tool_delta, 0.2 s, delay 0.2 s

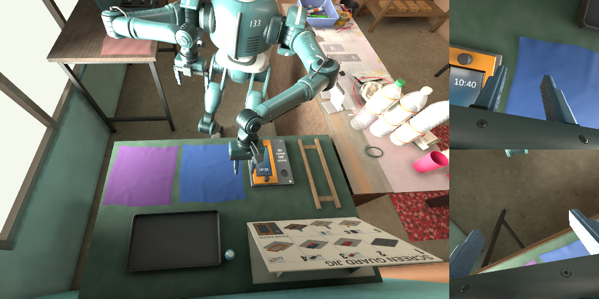R -110 620 666, 0 100 0, 97 0 -24, 110. L 95 674 293, 2 94 -35, -100 0 -6, 45. Base. Camera 798, 3 87 49, 100 -4 0

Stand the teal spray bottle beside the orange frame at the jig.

R500500500 L500500500500500500500 B535501501
